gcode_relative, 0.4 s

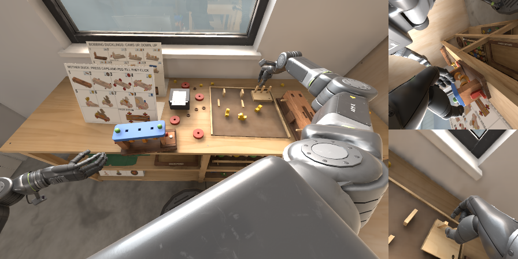R 481 -710 101, 1 0 -100, 87 -49 0, 14, tips 15 26 124, 15 67 126, 6 43 74, -10 40 66, -21 39 60. L 415 221 114, 70 -65 -31, 70 71 10, 59, tips 15 -10 124, 22 -84 125, 4 -84 125, -12 -85 122, -27 -86 109. Base. Head -27 55. Camera 64 -34 602, 49 -26 -83, -46 -89 1

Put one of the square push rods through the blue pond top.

T1 G91 G1 X0.7 Y0.9 Z-12.3 A-0.4 B0.3 C0.0 S13.6
T2 G91 G1 X0.0 Y0.0 Z0.0 A0.0 B0.0 C0.0 S59.4
